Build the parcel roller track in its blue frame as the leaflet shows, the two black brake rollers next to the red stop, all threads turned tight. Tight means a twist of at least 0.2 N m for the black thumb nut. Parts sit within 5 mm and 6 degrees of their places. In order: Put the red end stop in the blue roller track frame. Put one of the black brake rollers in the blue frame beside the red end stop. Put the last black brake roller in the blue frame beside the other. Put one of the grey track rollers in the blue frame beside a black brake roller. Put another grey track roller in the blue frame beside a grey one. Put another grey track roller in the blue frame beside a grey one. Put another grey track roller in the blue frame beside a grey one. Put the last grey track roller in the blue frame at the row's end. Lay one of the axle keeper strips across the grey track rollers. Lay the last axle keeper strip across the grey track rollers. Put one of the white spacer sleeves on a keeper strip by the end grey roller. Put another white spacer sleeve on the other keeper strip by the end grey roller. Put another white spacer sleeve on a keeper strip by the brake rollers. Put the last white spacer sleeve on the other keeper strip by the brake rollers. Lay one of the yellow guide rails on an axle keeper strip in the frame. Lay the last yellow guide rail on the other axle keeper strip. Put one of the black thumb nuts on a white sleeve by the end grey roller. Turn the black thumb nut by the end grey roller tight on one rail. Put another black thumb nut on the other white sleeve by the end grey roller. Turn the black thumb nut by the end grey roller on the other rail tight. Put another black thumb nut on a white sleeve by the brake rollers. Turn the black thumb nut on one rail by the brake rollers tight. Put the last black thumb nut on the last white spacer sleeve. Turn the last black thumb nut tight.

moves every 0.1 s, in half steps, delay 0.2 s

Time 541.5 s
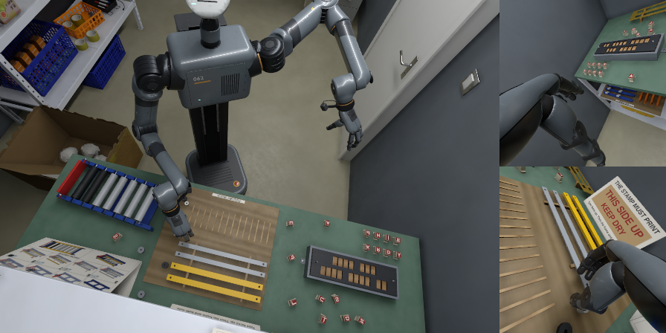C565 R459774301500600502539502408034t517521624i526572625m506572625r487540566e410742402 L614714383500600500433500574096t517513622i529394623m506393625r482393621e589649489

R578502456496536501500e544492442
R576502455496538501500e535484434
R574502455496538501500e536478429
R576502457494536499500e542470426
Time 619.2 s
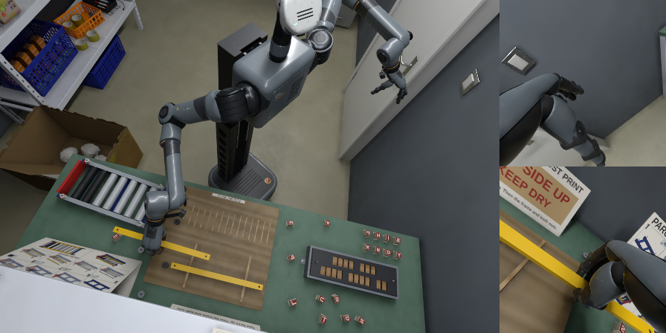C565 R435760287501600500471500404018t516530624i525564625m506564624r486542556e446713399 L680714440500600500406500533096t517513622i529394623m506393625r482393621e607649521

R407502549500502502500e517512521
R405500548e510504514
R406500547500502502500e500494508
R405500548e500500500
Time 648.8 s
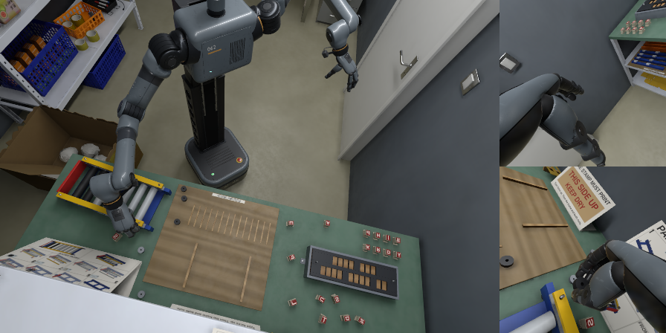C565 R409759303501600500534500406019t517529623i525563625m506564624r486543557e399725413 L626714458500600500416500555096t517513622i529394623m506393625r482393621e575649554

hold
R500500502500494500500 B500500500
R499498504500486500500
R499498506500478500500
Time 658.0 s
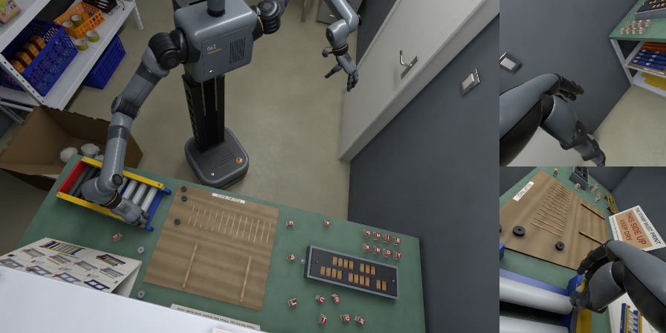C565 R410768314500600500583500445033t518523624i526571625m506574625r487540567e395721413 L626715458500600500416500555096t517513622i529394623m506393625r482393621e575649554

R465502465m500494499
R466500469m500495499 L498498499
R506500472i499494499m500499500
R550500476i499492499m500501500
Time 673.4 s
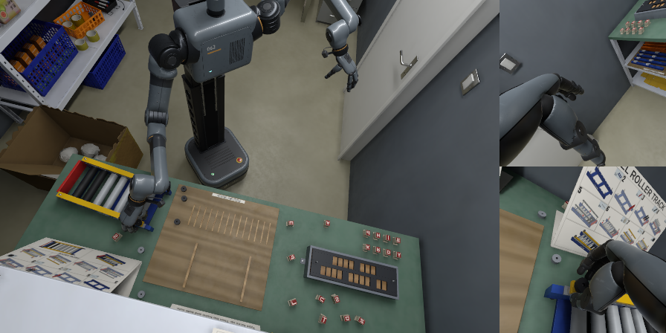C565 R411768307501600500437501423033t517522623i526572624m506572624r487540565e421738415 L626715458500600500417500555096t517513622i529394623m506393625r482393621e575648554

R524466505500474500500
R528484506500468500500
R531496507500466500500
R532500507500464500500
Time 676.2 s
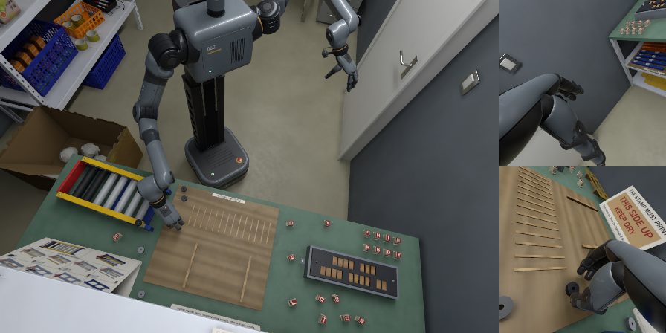C565 R445780313499600500559500419033t517522623i526572624m506571624r487540567e410735419 L626715458500600500417500555096t517513622i529394623m506393625r482393621e575648554

R500528498t500501500m500499500
R500528498t500506499i500498500m500497499r500500499
R500526498t500499500i500500501m500501500r500499500
R500522500r500500501
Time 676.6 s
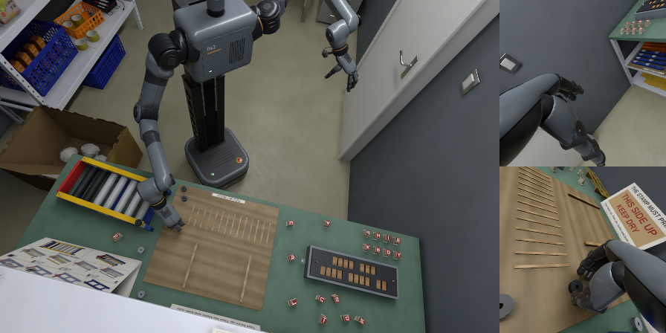C565 R445785313501600501559500419029t517524623i526571624m506570624r487540567e411735418 L626715458500600500417500555096t517513622i529394623m506393625r482393621e575648554

Rt500497501i500501500r500500501
hold
R498500500
hold
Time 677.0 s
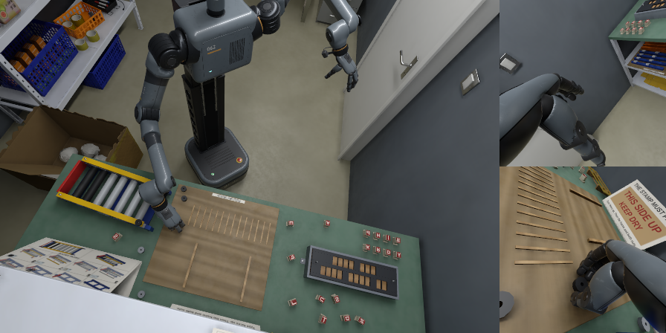C565 R445788313501600500559500419031t517523623i526571625m506571624r487540567e412735418 L626715458500600500417500555096t517513622i529394623m506393625r482393621e575648554

Rt500503500i500497500m500498500
Rt500506500i500495500m500495500
hold
Rt500505500i500495500m500495500
Rt500504500i500495500m500495500
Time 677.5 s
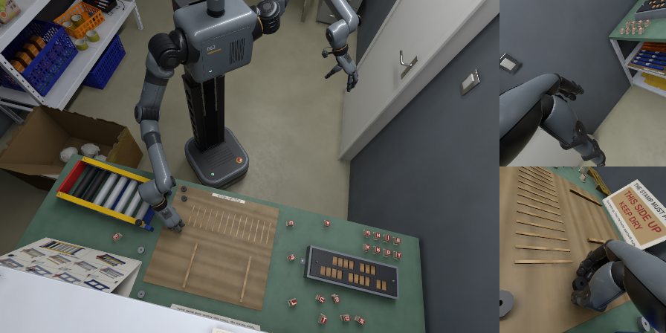C565 R445788313501600500559500419024t517527624i525567625m506568624r487540567e412735418 L626715458500600500417500555096t517513622i529394623m506393625r482393621e575648554

Rt500499500i500495500m500501500
Rt500504499i500499499m500499499r500500499
Rt501509498i500499499m500498499r500500497
R500498500t501509498m500497499
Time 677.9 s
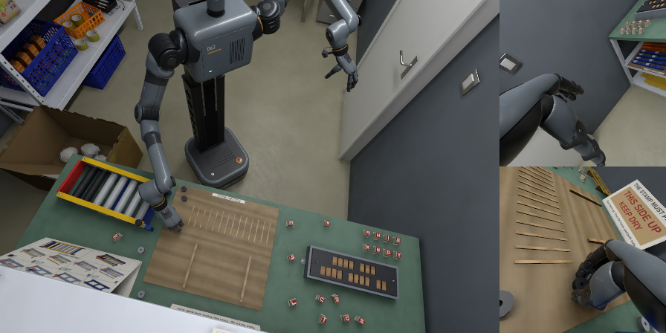C565 R445788313501600500559500419021t517527624i525564625m506566625r487540567e412735418 L626715458500600500417500555096t517513622i529394623m506393625r482393621e575648554

R500484500t501506498i500498499r500500497
R500464502i500497499r500500497
R497436505500498500500t500505499m500496499r500500497
R493414512500494500500r500500497
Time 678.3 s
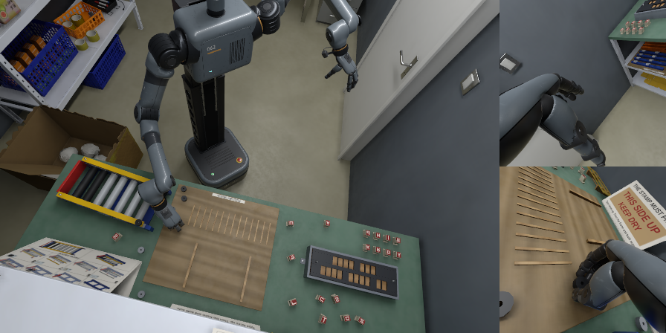C565 R444786313501600500559500419019t517530623i525565624m506566625r487540564e412735418 L626715458500600500417500555096t517513622i529394623m506393625r482393621e575648554

R486406526500486500500
R477412543500476500500t501507499i500496500r500501498
R468432555502468500500t501508498r500501498
R462458565501464498500i500496499m500496498r500501498
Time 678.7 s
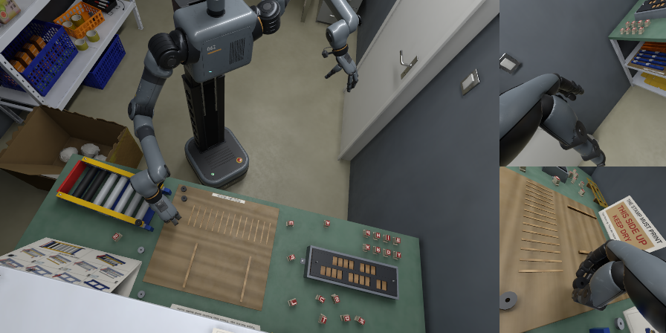C565 R442768317500600500565500424019t517529624i525565624m506565625r487540560e406732419 L626715458500600500417500555096t517513622i529394623m506393625r482393621e575648554

R461480569501462498500r500501498
R462492571502462500500
R461500569502462500500e473488542
R459502570502462500500
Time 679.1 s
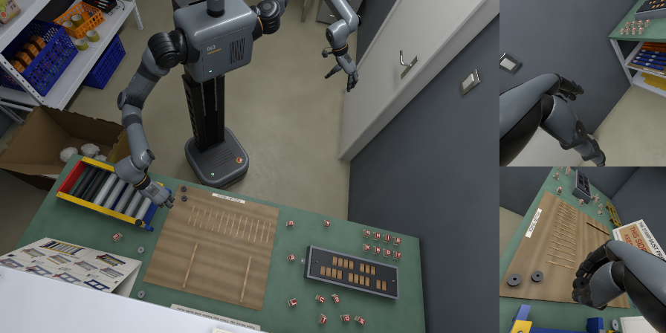C565 R435760331500600499583499444019t517529624i525564624m506565624r487542558e396728427 L626715458500600500417500555096t517513622i529394623m506393625r482393621e575648554

R461500567502464500500
R466502562502466500500
R476512545502476500500m500496499r500501499
R485520524502486500500
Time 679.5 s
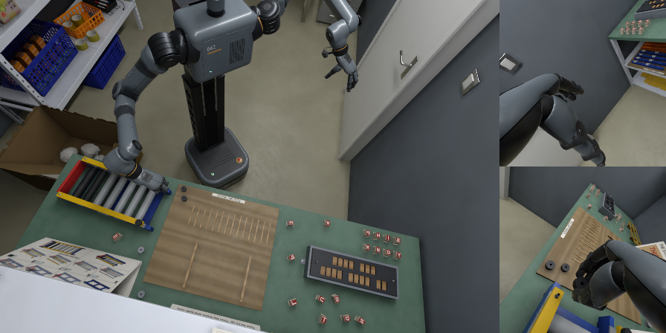C565 R427760345500600500595500468019t517529624i525564624m506565624r487542557e390725436 L626715458500600500417500555096t517513622i529394623m506393625r482393621e575649554

R494516510
R499508502
hold
hold
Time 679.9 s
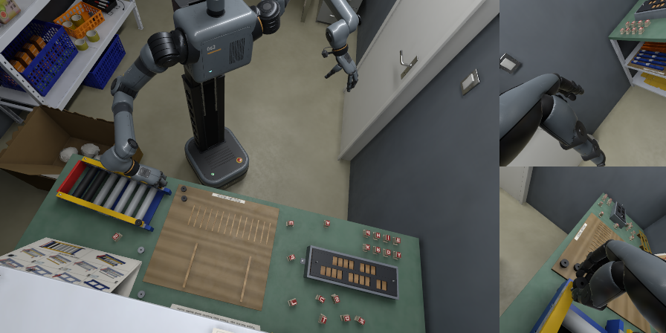C565 R424763350500600500597500476019t517529623i525564624m506565624r486543556e389723440 L626715458500600500417500555096t517513622i529394623m506393625r482393621e575649554

hold
R500508500
R500516500
R500520500
R500520500
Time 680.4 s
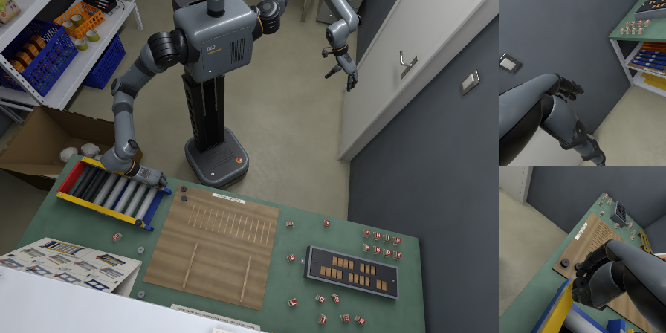C565 R424764350500600500597500476019t517529623i525564624m506565624r486543556e389724440 L626715458500600500417500555096t517513622i529394623m506393625r482393621e575649554

R500512500
R500504500
hold
hold
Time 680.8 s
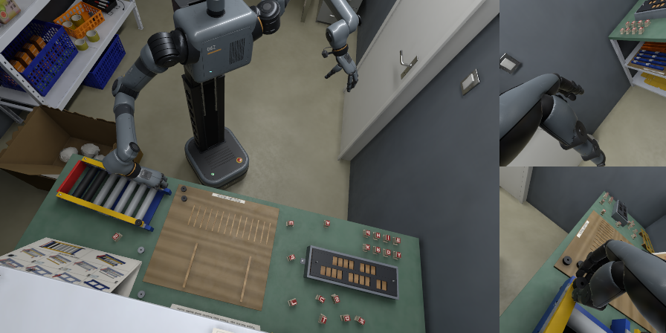C565 R424768350500600500597500476019t517529623i525564624m506565624r486543556e389724440 L626715458500600500417500555096t517513622i529394623m506393625r482393621e575649554

Rt500504499i500498499m500498499
Rt501500500i500499500m500499500
Rt500499500i500501500m500501500
Rt500498500i500502500m500502500
Rt500498500i500503500m500503500
Rt500497500i500503500m500503500
Rt500495500i500504500m500504500r500499504
Ri500504500r500499505
Rr500499505
Rr500499505
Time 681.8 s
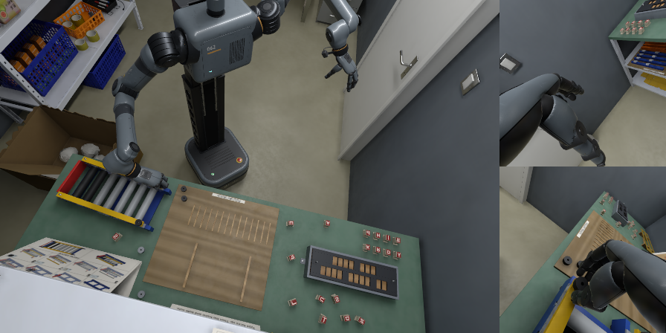C565 R424768350500600500597500476028t517525624i525569624m506570624r486543557e389724440 L626715458500600500417500555096t517513622i529394623m506393625r482393621e575649554

R500502508498500500500r500499505
R503504522r500499504
R496504534
R484502535
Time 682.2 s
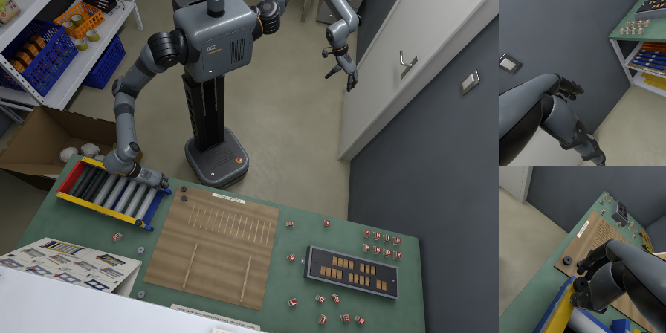C565 R424768351500600500597500476033t517522624i526572624m506571624r487541564e389724441 L626715458500600500417500555096t517513622i529394623m506393625r482393621e575649554

R479500515
R490500484
R495502462m500496499
R491502453m500494499
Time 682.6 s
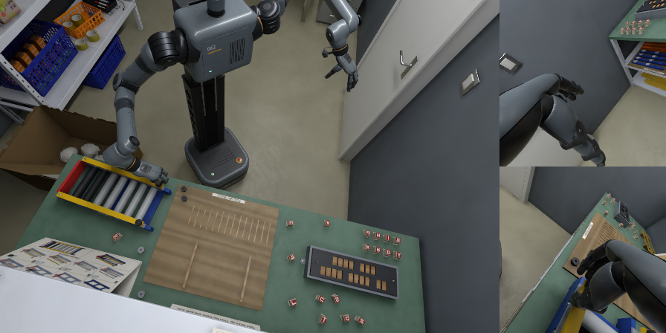C565 R422768356500600499597500477035t517522624i526572624m506575625r487541566e389724447 L626715458500600500417500555096t517513622i529394623m506393625r482393621e575649554

R485502454
R478500458m500493498
R496500468i500495500m500498500
R541500484i499492499m500501500
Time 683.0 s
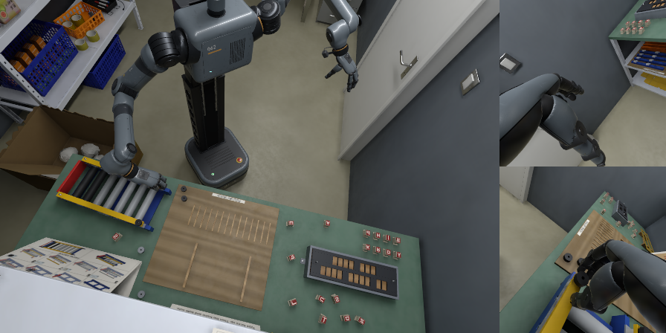C565 R421768349500600500597500477035t517522624i526576625m506572625r487541566e389724439 L626715458500600500417500555096t517513622i529394623m506393625r482393621e575649554

R559500504
R533498527i500499500m500502500
R513498538i500501500
R515500544
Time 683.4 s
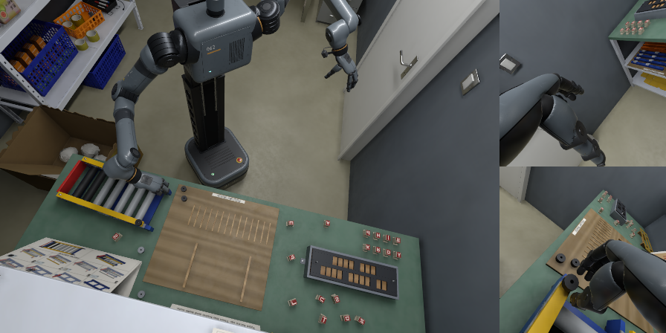C565 R427768345500600500597500476032t517522624i526570624m506571624r487541566e390725435 L625714458500600500417500555096t517513622i529394623m506393625r482393621e575649554

R500500543t505507499i500501500
R465498543t505509499 L503500503
R452500524
R472502488t500500501
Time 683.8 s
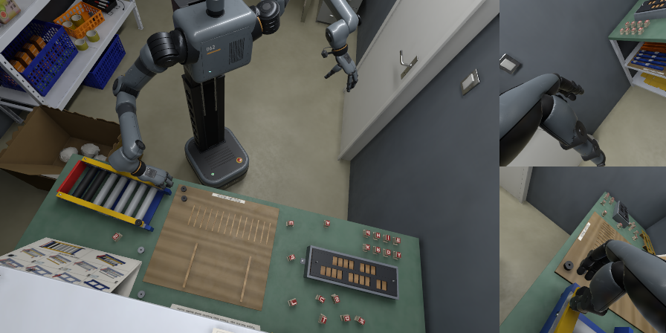C565 R428768353500600499597500476036t516519624i526571624m506572624r487541566e390725443 L625714458500600500417500555096t517513622i529394623m506393625r482393621e575649554

R489502462 L497500497
R491502453t499498500
R485502454m500493499
R478500458
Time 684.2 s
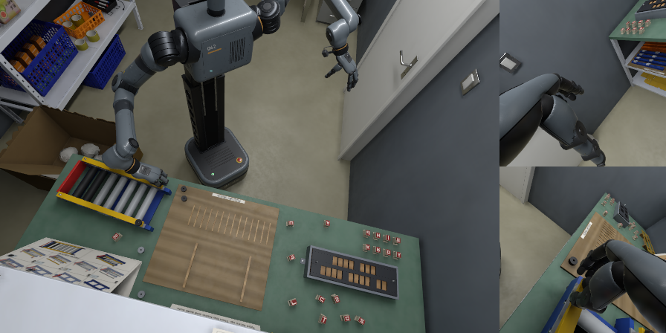C565 R422768353500600500597499477035t518523624i526571624m506577625r487541566e388723443 L626715458500600500416500555096t517513622i529394623m506393625r482393621e575649554

R496500468m500498500
R541500484i499493499m500501500
R557498505i500495499
R533498525i500499500
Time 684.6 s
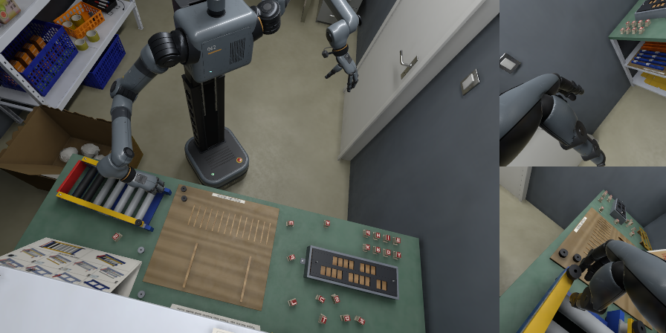C565 R420768345500600500597500477034t517522623i526575625m506570624r487541566e389723435 L626715458500600500417500555096t517513622i529394623m506393625r482393621e575649554

R513500538
R517500543t503504500
R501500545t504507500e502502541
R465500543t504509500e497496546 L503500503
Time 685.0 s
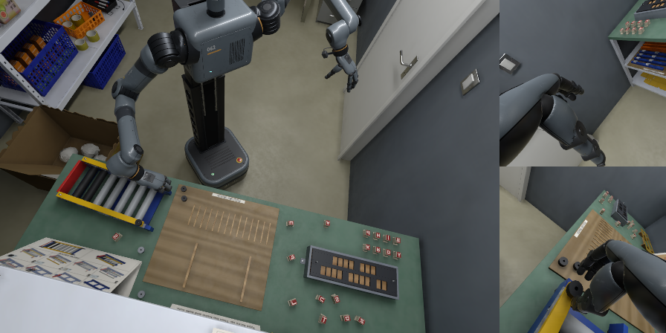C565 R427768348499600499597500476038t513516623i526571624m506571624r487541566e389724439 L626715457500600500417500555096t517513622i529394623m506393625r482393621e575649554

R452500522t502505500
R472500488t500501500
R489502464t499499500 L497500497
R489502453t499498500m500496499
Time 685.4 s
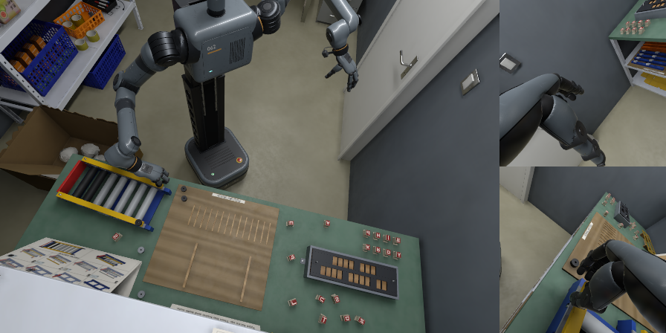C565 R423768356500600499597500476032t518524624i526571625m506573625r487541566e389724447 L626715458500600500417500555096t517513622i529394623m506393625r482393621e575648554

R483502455m500494499
R477500456m500494499 L498498499
R498500466m500498500
R541500484i499493499m500501500
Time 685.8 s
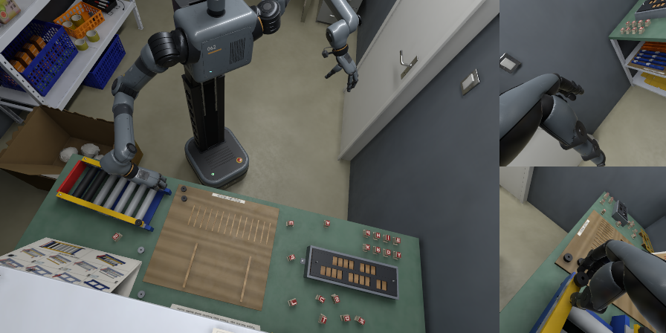C565 R421768349501600500597499477035t517522624i526576625m506572625r487541566e389724439 L626715458500600500416500555096t517513622i529394623m506393625r482393621e575648554

R557500505m500501500
R533498527i500499500
R513498538i500501500
R517498543t503504500 L500500502
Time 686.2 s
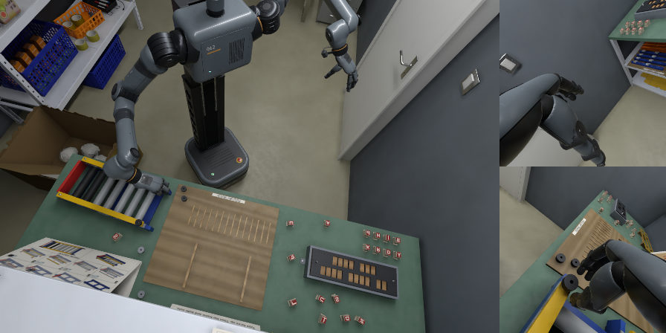C565 R426768345500600500597500476033t517522624i526571624m506571624r487541566e390725435 L625714458500600500417500555096t517513622i529394623m506393625r482393621e575648554

R500498543t505507499
R465500543t505509499 L503500503
R452500524t502505499
R472500488t499500500 L500500500
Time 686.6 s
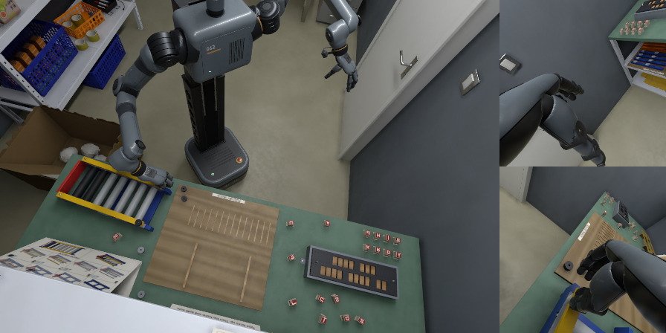C565 R428768353500600499597500476036t516519624i526572624m506571624r487541566e390725443 L625714458500600500417500555096t517513622i529394623m506393625r482393621e575648553

R489502462 L497500497
R489502453
R483502455m500494499
R478500458m500494499
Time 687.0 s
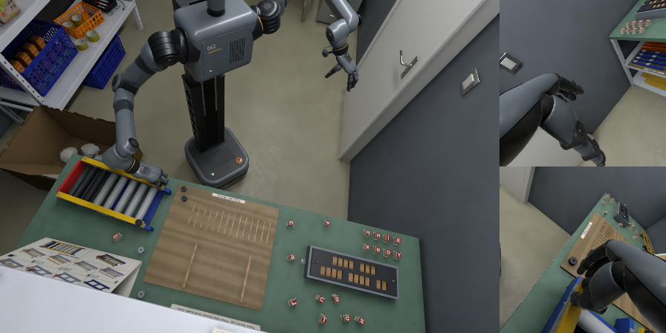C565 R423768353500600500597499477034t517523623i526572624m506576625r487541566e388723443 L626715458500600500416500555096t517513622i529394623m506393625r482393621e575648554

R498500467i500495500m500498500
R541500484i499492499m500501500
R557500505
R533500525i500499500m500501500
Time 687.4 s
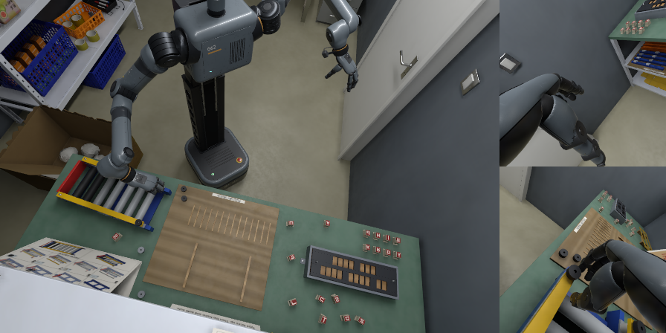C565 R420768345500600500597500477033t517522623i526575625m506570624r487541566e389723435 L626715458500600500417500555096t517513622i529394623m506393625r482393621e575648554

R513498538
R517498543t504503500i500501500
R501500545t505506500i500501500
R465500543t505509500 L503500503
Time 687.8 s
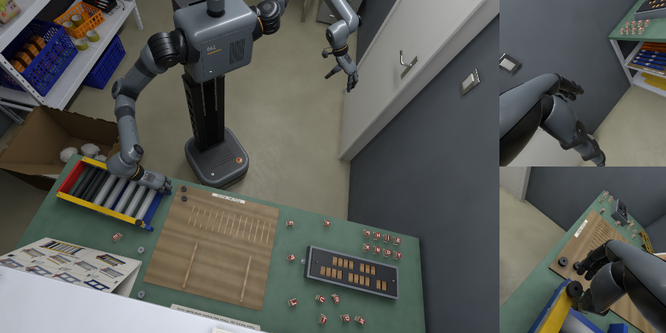C565 R427768348499600499597500476038t513517623i526571625m506572624r487541566e389724439 L626715457500600500417500555096t517513622i529394623m506393625r482393621e575648553

R452500522t502505500
R472500486t500501500
R489502464t499499500 L497500497
R489502455m500496499
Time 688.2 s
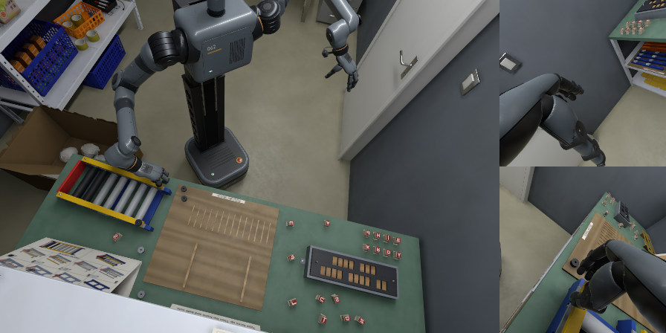C565 R423768356500600499597500476032t518523624i526571624m506573625r487541566e388723447 L626715458500600500417500555096t517513622i529394623m506393625r482393621e575648554

R483502455t499499500m500494499
R477500456m500493499
R498500467i500495500m500498500 L498498500
R541500484i499492499m500501500
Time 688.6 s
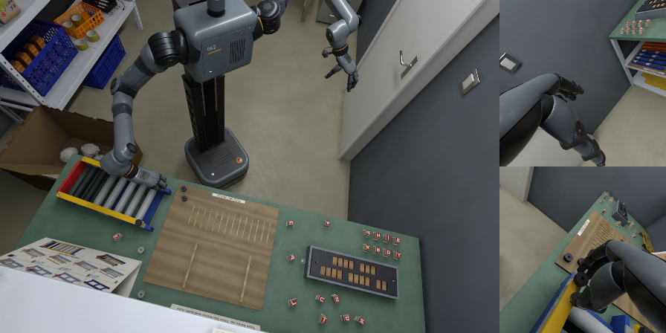C565 R421768349500600500597500477035t517523624i526576625m506573625r487541566e388723439 L626715458500600500416500555096t517513622i529394623m506393625r482393621e575648554

R557500505
R533498525i500499500
R513498538i500501500
R515498544t504503500
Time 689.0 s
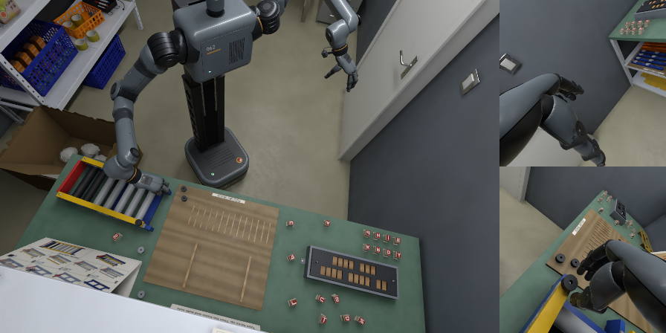C565 R426768345500600500597500476032t517522624i526570624m506571625r487541566e389724435 L625714458500600500417500555096t517513622i529394623m506393625r482393621e575648554

R519498535t505507500i500501500
R516500517t505509499
Rt503508499 L504502501
Rt501503499
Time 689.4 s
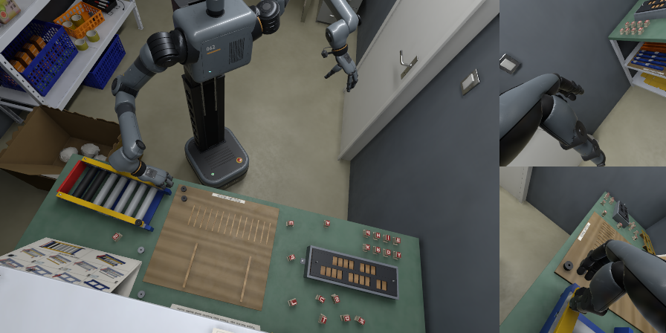C565 R429768352500600499597500476037t516517624i526571624m506572624r487541566e389724442 L625714458501600500417501555096t517513622i529394623m506393625r482393621e575648553

hold
R496500499t499500500 L498498499
R493498504t498500500
R465500519
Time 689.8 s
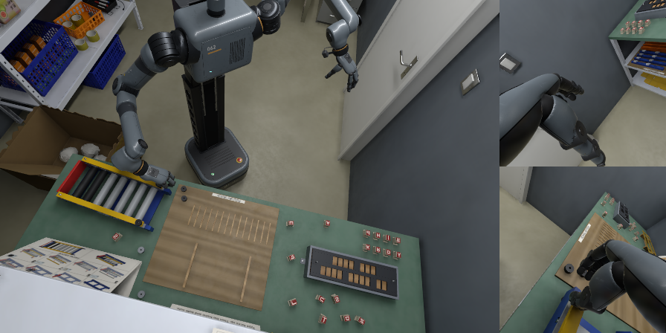C565 R430768353500600500597500476032t519523623i526571625m506572624r487541566e389724442 L626715458500600500417500555096t517513622i529394623m506393625r482393621e575648554

R443500528t498499500e492492535
R456500506 L498500500
R484500475
R494502456m500496499
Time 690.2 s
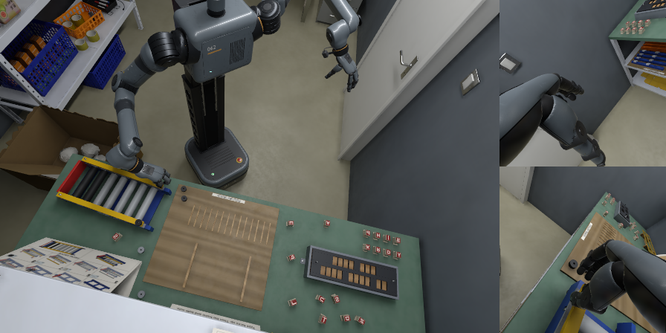C565 R424768356500600499597500476031t517524623i526571625m506572624r487541566e388723446 L626715458500600500417500555096t517513622i529394623m506393625r482393621e575648554

R488504451m500493499
R481502455m500492498
R482500459m500495499
R519500475i499493499m500499500
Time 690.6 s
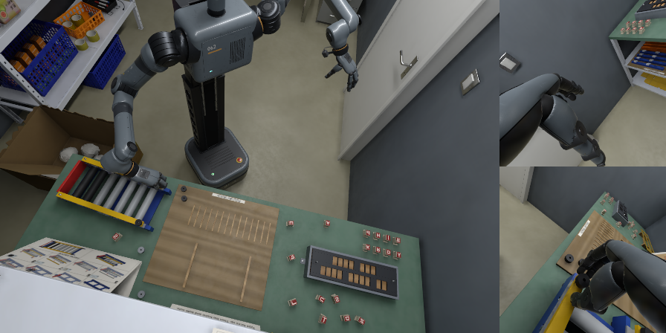C565 R422768350500600500597500477035t517523623i526574625m506574625r487541566e388723440 L626715458500600500416500555096t517513622i529394623m506393625r482393621e575648554

R557500497t500499500i499493499m500502500
R549498517i500497500m500502501
R520498532i500500501
R512500542i500501500
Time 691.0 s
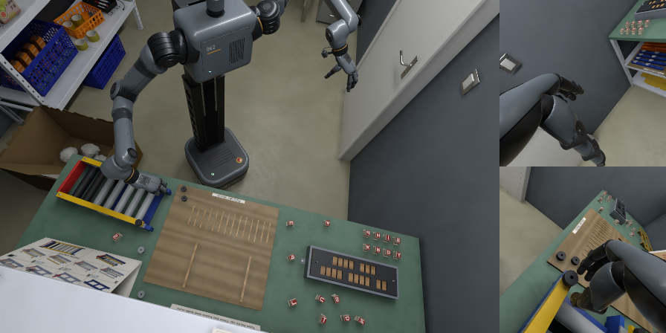C565 R425768345500600500597500476031t517523623i526571624m506570624r487541566e389724435 L625714458500600500417500555096t517513622i529394623m506393625r482393621e575648554

R513500544t505505501i500501500
R486500545t506508501 L501500504
R453500536t504508500
R458500506t500502500
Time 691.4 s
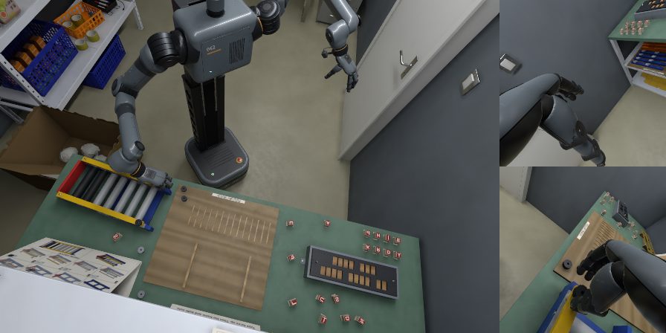C565 R428768352500600499597500476038t515517624i526571625m506571625r487541566e389724442 L625714457500600500417500555096t517513622i529394623m506393625r482393621e575648553

R483502473
R492502457t499498500m500498499 L497498497
R486502452m500495498
R479502456m500494498
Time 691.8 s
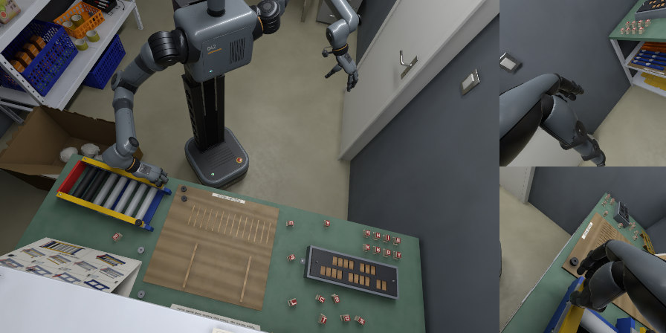C565 R423768354501600499597499477033t518524624i526571625m506576626r487541566e388723444 L626715458500600500417500555096t517513622i529394623m506393625r482393621e575648554

R482500461
R519500475i499494499m500499500
R556500493i499493499m500501501
R549498515
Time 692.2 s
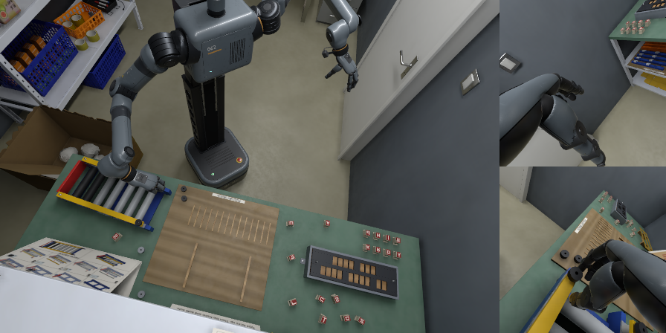C565 R420768346500600500597499477035t517522624i526577625m506571624r487541566e388723436 L626715458500600500416500555096t517513622i529394623m506393625r482393621e575648554

R519498535i500499500m500501500
R512500542i500501500
R513500544t504505499
R484500545t505508499
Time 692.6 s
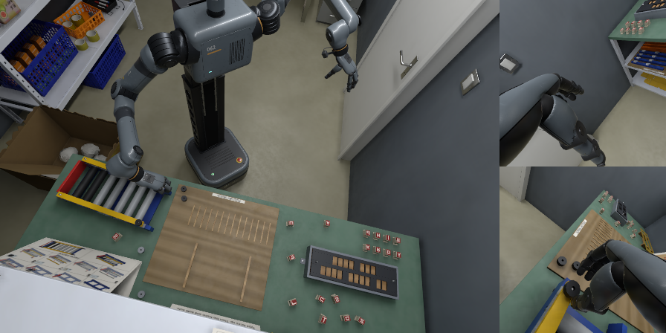C565 R427768347500600499597500476037t513517624i526570624m506571625r487541566e389724438 L626715457500600500417500555096t517513622i529394623m506393625r482393621e575648554

R451500536t503508499
R458500506t500502500
R483500473t499499500
R491502455m500497500
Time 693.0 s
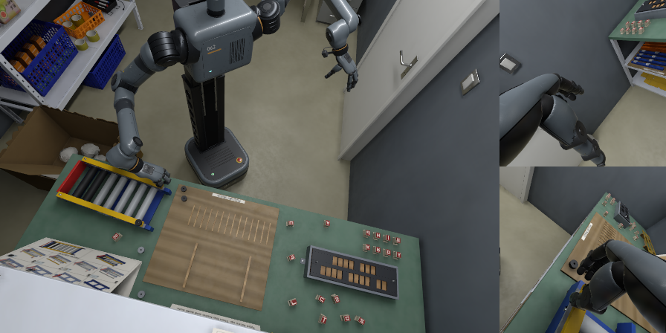C565 R424768356500600499597500476032t518523623i526571624m506572624r487541566e387722447 L626715458500600500417500555096t517513622i529394623m506393625r482393621e575648554

R486502452m500494499
R481502457m500493499
R482500461
R517500475i499494499m500499500
